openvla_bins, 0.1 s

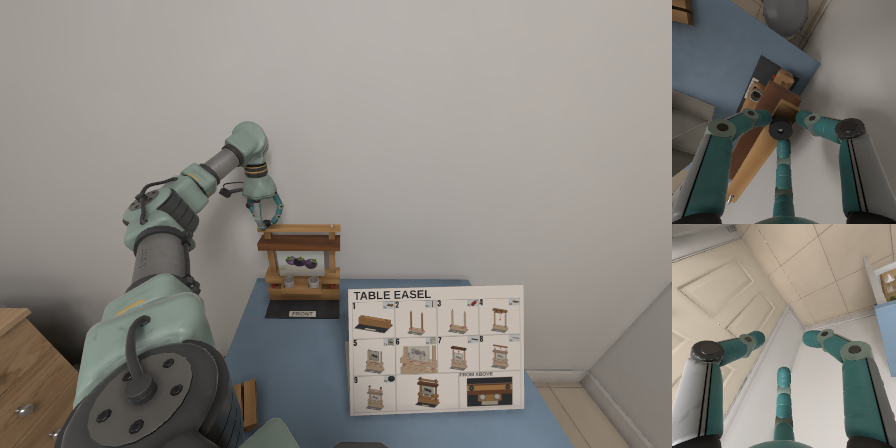R 608 303 74, 47 69 54, -41 -38 83, 51, tips 0 -33 146, 29 16 147, -29 17 146. L -213 -7 749, 0 85 53, -86 -26 43, 33, tips 0 25 147, 21 -12 147, -21 -13 147. Base. Head 48 31. Camera 696, 0 -86 -51

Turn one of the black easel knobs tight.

128 128 128 128 128 128 90 128 128 128 128 128 128 128 128 128 128 128 128 128 93 106 60 128 128 128 128 128 128 128 128 128 128 128 128 128 128
